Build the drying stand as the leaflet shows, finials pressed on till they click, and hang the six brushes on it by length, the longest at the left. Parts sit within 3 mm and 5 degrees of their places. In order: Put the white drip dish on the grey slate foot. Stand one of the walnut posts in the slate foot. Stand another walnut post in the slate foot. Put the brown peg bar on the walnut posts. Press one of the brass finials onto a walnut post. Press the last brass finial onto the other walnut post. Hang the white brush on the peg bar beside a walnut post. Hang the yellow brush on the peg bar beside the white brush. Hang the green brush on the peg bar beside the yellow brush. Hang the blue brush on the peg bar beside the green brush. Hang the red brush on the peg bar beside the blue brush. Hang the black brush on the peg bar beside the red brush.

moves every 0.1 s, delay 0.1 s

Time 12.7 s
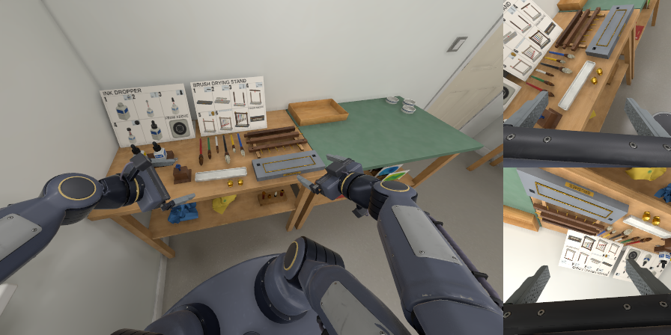C549 R550602339469548582418529451110e537544227 L450598325542562566556539427110e418537213

hold
B503498497
B511492490
B522483480
B532475470
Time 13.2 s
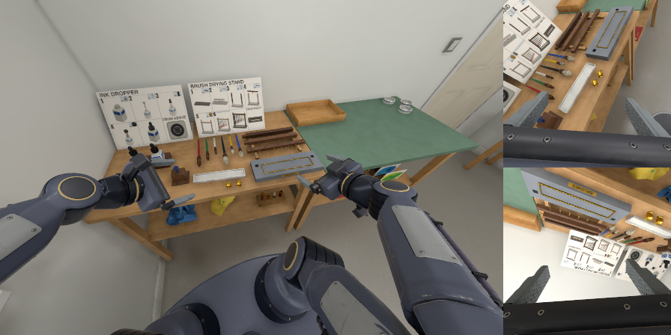C549 R550601340469547582418530452110e537544227 L450598326542562566556539427110e418537212

B540469462
B546464455
B549462453
B550460452
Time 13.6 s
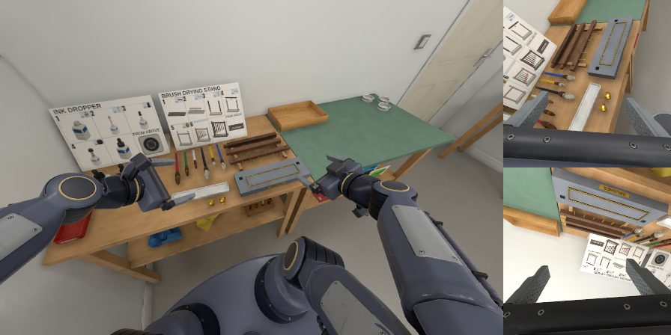C549 R550602340469548582418529452110e537544227 L450598325542562566556539427110e418537213

L501500501 B547462455
B544465457
B537471464
B529478473
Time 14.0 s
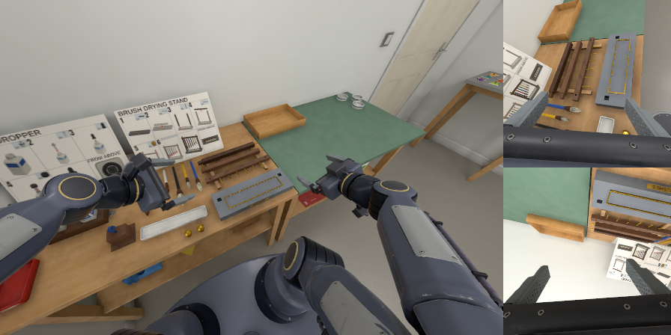C549 R550602339469548582418529451110e536544226 L450598325542563565556539427110e418537212

B519486483
hold
hold
hold
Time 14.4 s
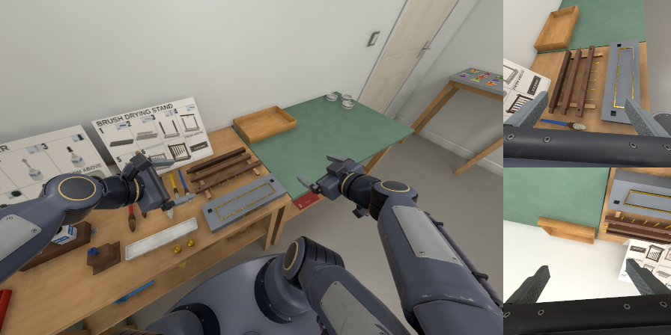C549 R550602339468548582418529451110e536544226 L450598325542563565556539427110e418537212

hold
hold
hold
hold
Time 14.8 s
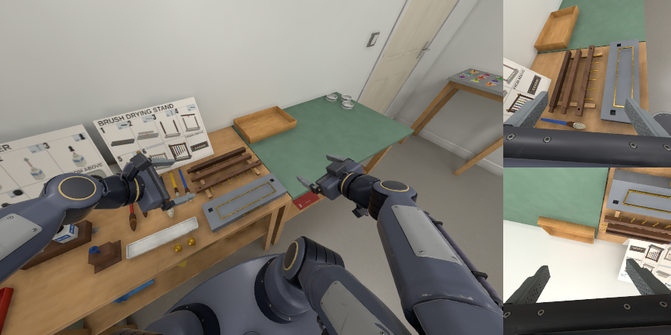C549 R550602339469548582418529451110e537544227 L450598325542562566556539427110e418537213

L496507494499501499460
L491515488497501497460
L482526484494502495460
L476533484492503494500
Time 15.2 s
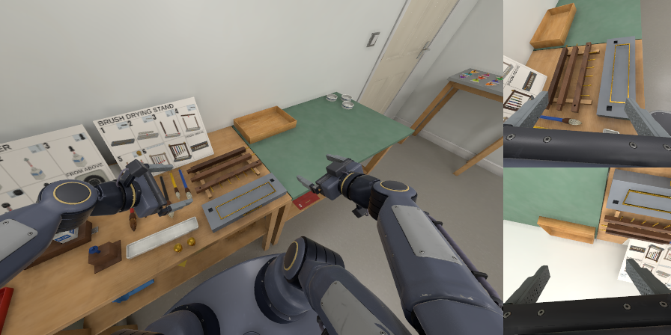C549 R550602340469548582418529451110e537544227 L448601323544563564556536426110e418537212

L472539484491504493460
L470540485492504492471
L470541486492505492500
L470542486493506493500
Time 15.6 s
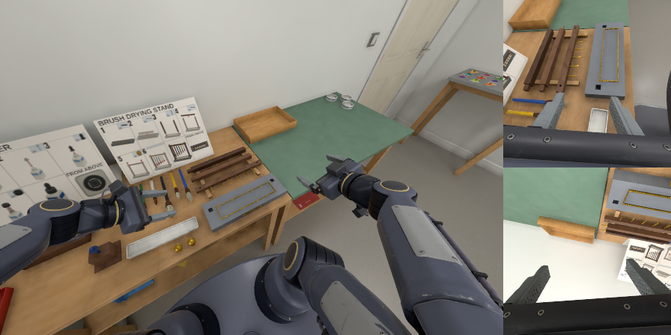C549 R550602340469548582418529451110e537544227 L437616316554565554555521419065e418536220

L471542485494506494500
L473542484495505494500
L474541484495505494500
L477538485496505494500
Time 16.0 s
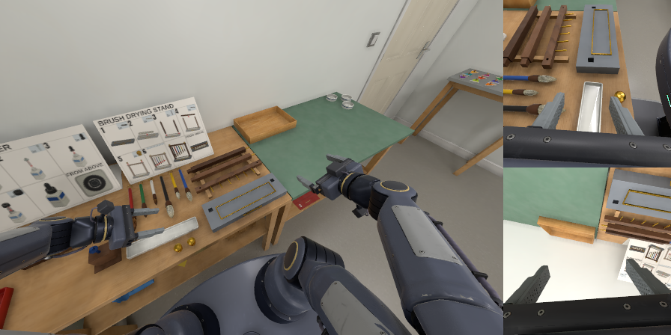C549 R550602339469548582418529451110e537544227 L423637309566563542549507413064e412538240

L482530487496505495500
L488519491497503497500
L494510495
hold
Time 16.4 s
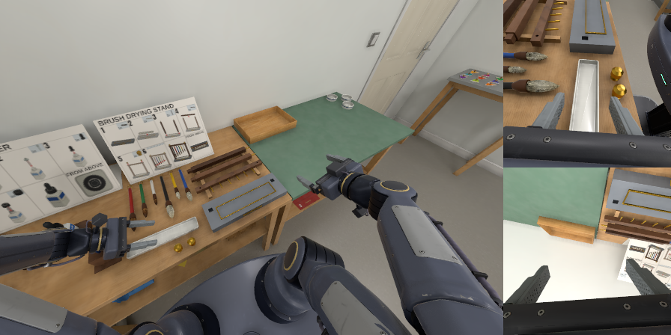C549 R550602339469548582418529451110e537544227 L416648305572560535544500410064e403546254

hold
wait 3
L501499499
hold
hold
